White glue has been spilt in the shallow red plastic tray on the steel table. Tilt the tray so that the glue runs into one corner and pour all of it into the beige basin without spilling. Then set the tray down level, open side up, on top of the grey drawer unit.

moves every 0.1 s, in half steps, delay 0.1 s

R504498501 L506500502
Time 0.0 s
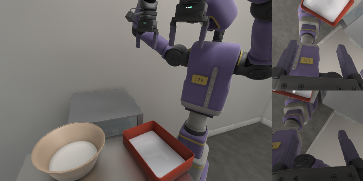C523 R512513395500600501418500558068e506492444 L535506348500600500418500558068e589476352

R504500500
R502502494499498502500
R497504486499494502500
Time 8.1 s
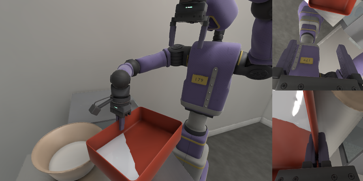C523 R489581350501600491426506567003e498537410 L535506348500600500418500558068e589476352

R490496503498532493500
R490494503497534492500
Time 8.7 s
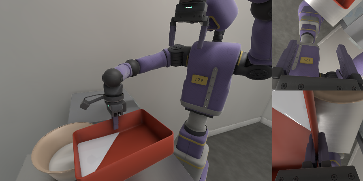C523 R485581350505599489459512590003e498537410 L535506348500600500418500558068e589476352

R491490501490530487500
R494488500488526487500
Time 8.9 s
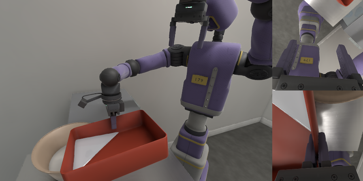C523 R483580350507599486472515595003e498537411 L535506348500600500418500558068e589476352

R498486499487520489500
R502488501490510492500
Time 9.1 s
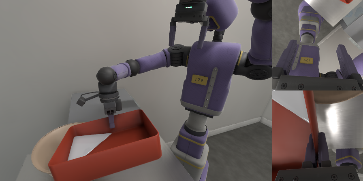C523 R482579350511598481483520596003e498537412 L535506348500600500418500558068e589476352

R504490501493504495500
R504492500494502498500
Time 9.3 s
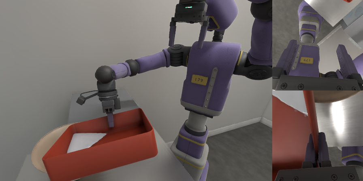C523 R482579350514596478488524596003e498537413 L535506348500600500418500558068e589476352

hold
hold
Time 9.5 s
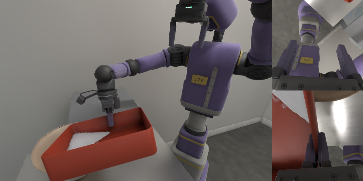C523 R482578350515596476490526596003e498537413 L535506348500600500418500558068e589476352

hold
hold
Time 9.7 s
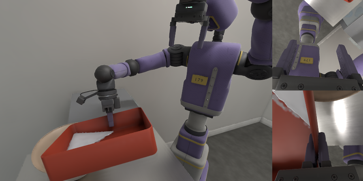C523 R482578350515596476490526596003e498537413 L535506348500600500418500558068e589476352

hold
hold
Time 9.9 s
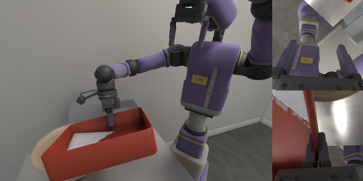C523 R482578350515596476489526596003e498537413 L535506348500600500418500558068e589476352

hold
hold
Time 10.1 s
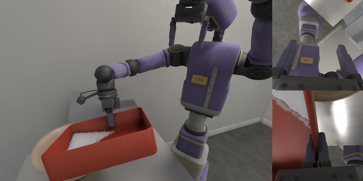C523 R482578350515596476489526596003e498537413 L535506348500600500418500558068e589476352

hold
R504494500496502499500
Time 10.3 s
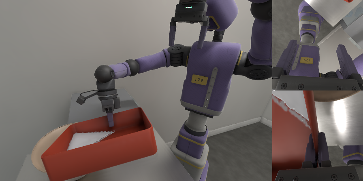C523 R482578350515596476489526596003e498537413 L535506348500600500418500558068e589476352

R503492497491504495500
R504490495487504489500
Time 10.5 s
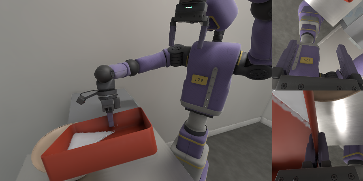C523 R482578350515596475490526596003e498537413 L535506348500600500418500558068e589476352

R505488493484506485500
R503486493483508483500
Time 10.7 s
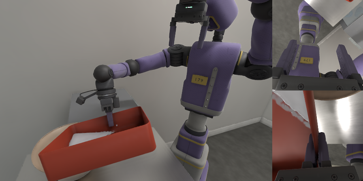C523 R482577349519594471493531595003e498538414 L535506348500600500418500558068e589476352

R503486493481510482500
R503488493480508484500
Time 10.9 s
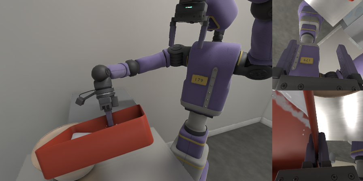C523 R482576348525590465498537593003e498538414 L535506348500600500418500558068e589476352

R502488494482508486500
R502490494484508487500
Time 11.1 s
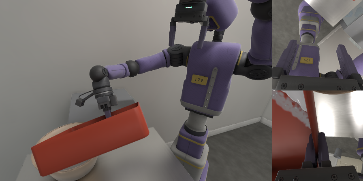C523 R482575347530585457504543590003e498539415 L535506348500600500418500558068e589476352

R501490496484506487500
R501492496484506487500
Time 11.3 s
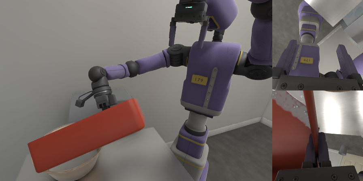C523 R481574346533581451509548587003e498540416 L535506348500600500418500558068e589476352

R501492498485508490500
R501492498485508490500
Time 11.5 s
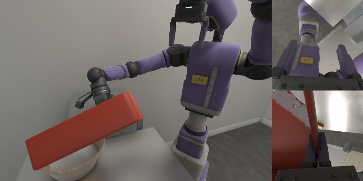C523 R481574346536576446514553584003e498541417 L535506348500600500418500558068e589476352

R501490498483506489500
R500492500484506487500
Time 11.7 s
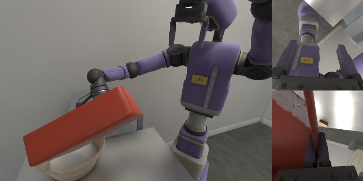C523 R481573345537571441519557580003e498542418 L535506348500600500418500558068e589476352

R500492500484506487500
R500492500483506489500
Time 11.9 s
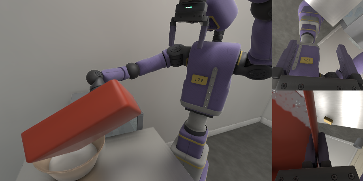C523 R480572345540565436524560576003e499543419 L535506348500600500418500558068e589476352

R499492502482506491500
R499490502483508489500
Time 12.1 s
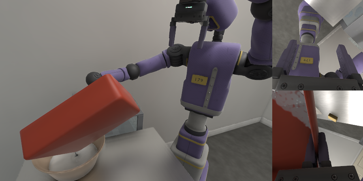C523 R480572345541559431529564571003e499544419 L535506348500600500418500558068e589476352

R499490502483508489500
R499492504481506488500
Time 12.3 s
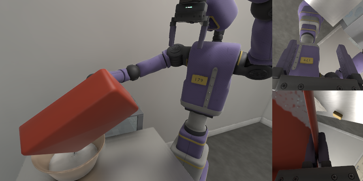C523 R479571345542552426534567566003e500546420 L535506348500600500418500558068e589476352

R499492504479506488500
R496490505479508488500
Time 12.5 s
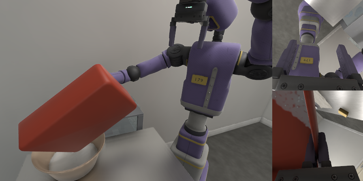C523 R478571345542545421539570560003e500547421 L535506348500600500418500558068e589476352

R498490506479508488500
R497490507476510489500e504510501
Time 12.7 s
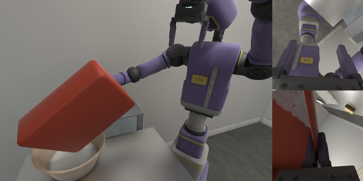C523 R477570345542536417544572553003e501549421 L535506348500600500418500558068e589476352

R497488507475510488500
R496486509475508486500
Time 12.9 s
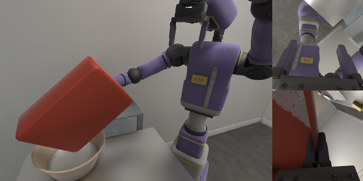C523 R476569346540526412550574545003e502550423 L535506348500600500418500558068e589476352

R496486509473508485500
R498486512473510487500
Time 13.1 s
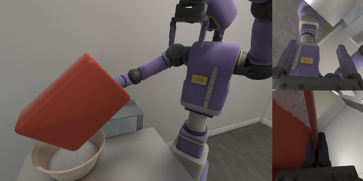C523 R475568347539515409555575536003e503552423 L535506348500600500418500558068e589476352

R498486512473510487500
R498488512476508491500
